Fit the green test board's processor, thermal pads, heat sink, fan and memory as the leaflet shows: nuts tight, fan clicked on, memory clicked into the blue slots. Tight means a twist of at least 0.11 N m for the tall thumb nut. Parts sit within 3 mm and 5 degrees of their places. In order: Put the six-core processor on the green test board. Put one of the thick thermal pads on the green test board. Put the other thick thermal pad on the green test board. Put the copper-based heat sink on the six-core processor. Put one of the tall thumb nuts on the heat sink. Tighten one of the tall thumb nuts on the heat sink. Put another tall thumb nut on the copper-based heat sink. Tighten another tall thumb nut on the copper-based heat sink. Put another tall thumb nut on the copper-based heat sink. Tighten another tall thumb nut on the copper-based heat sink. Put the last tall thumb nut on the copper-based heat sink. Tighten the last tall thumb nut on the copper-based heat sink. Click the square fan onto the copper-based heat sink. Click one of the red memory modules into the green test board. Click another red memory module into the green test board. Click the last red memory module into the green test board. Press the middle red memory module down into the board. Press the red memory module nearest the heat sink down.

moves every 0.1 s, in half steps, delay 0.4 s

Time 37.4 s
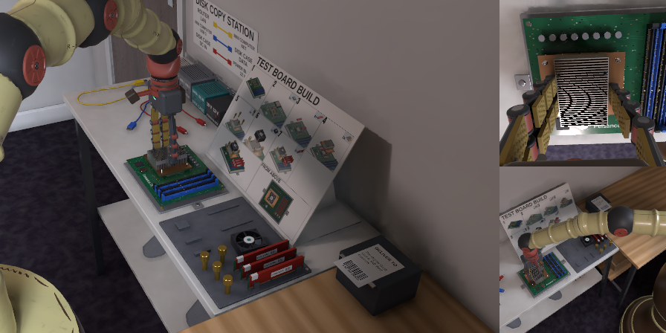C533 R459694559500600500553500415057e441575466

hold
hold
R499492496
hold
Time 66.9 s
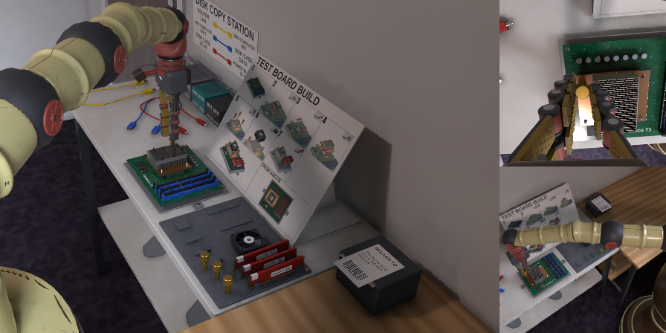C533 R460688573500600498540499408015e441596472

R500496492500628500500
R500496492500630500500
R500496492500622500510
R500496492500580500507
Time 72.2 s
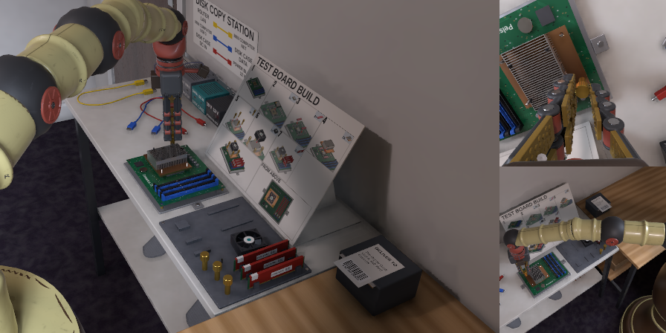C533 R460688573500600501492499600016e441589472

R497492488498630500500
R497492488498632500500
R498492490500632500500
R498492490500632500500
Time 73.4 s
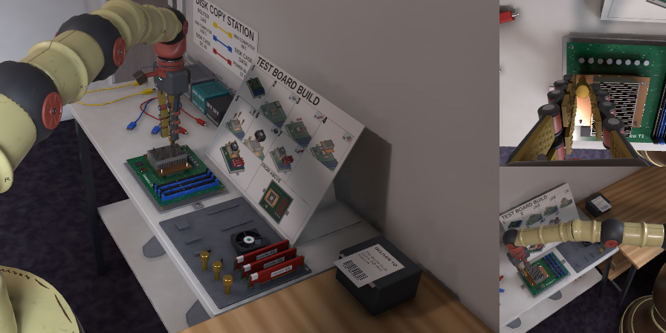C533 R460688573500600499550500413016e441592472

R499494488500630500500
R499494488498630500500
R499494488498630500500
R499494488498622500510
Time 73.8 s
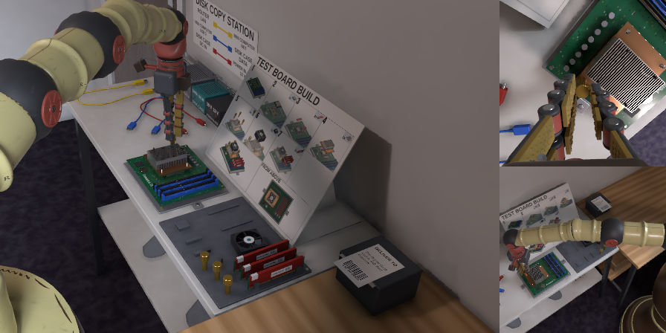C533 R460688573499600500463500407016e441591472

R499494488498580499507
hold
hold
hold
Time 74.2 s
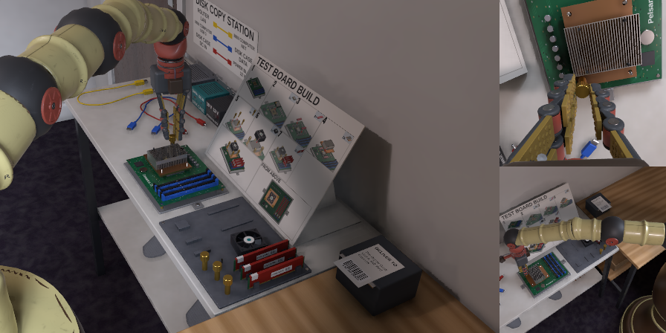C533 R460688573499600501404499470016e442590471

R500494490500500500500
hold
hold
hold
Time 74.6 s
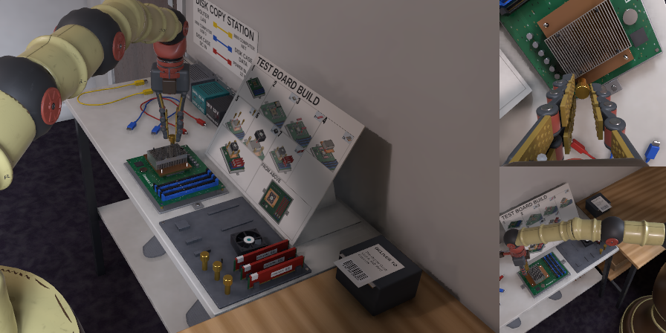C533 R460688573500600501400500495021e441590472

R498494492
hold
hold
hold
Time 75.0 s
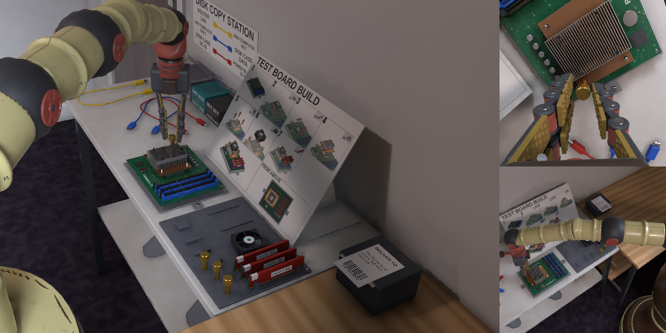C533 R460688573499600500400499495023e442591472

hold
R499496494
R499496494
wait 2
R498494492500450500500
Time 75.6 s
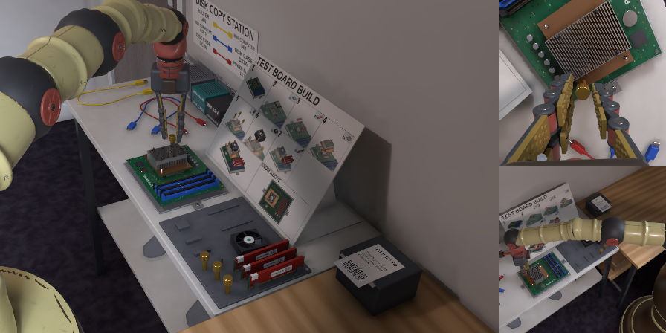C533 R460688573499600500400499495023e442590472

R498496492500400500500
R498496492500372500500
R500496490500372502500
R500494492502372501500
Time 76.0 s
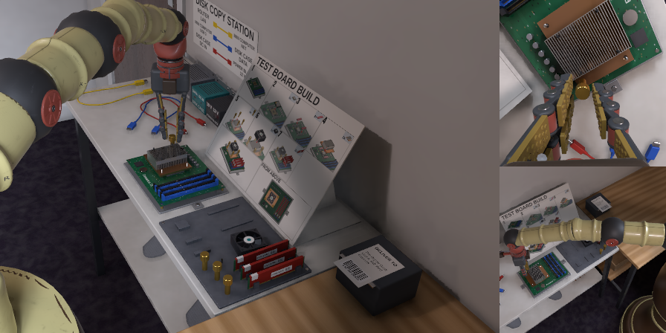C533 R460688573499600500400499495023e442591472

R500494492502372501500
R498494490502370500500
R498496490500370500500
R498496490500372500500
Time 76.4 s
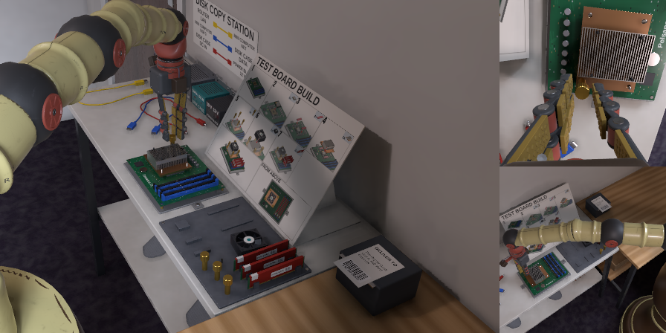C533 R460688573499600499432499427023e442593472

R498496490500372500500
R498494490502372500500
R498494490502370501500
R498494490500370502500
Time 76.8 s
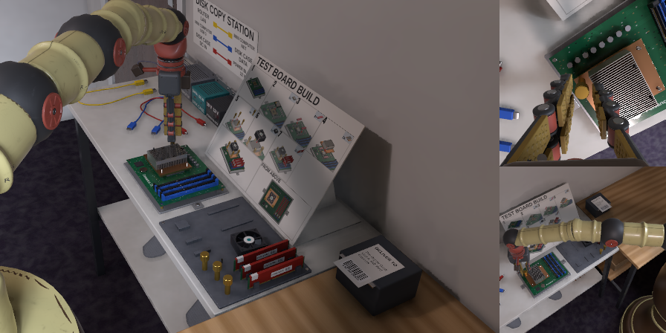C533 R460688573500600500514500401023e442593472

R500496492500372500500
R500496492502372500500
R498496490502372500500
R498492492502370500500
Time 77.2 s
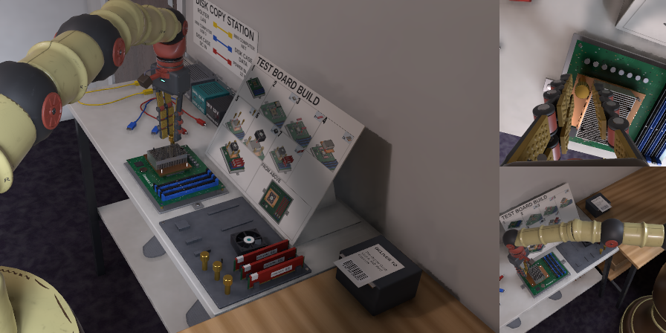C533 R460688573500600500586500448023e441592472

R498494492500370500500
R498494492500372500500
R498496492500372500500
R498494492502372501500
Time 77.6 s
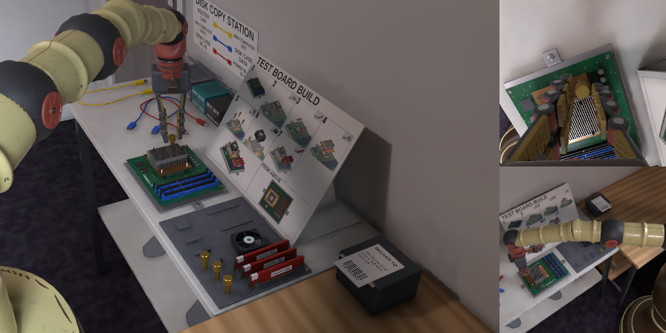C533 R460688573500600500594500534023e441592472

R498496492502370501500
R500496492502372500500
R498494492502372500477
R498494492502372500500
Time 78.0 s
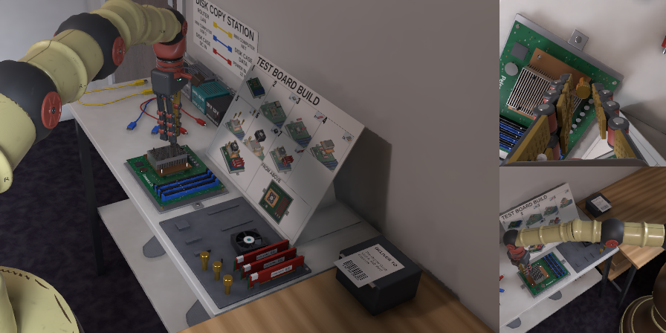C533 R460688573501600500533500594023e441592472

R498494492500378500500
R500494492500420500500
R498496492500466500500
hold
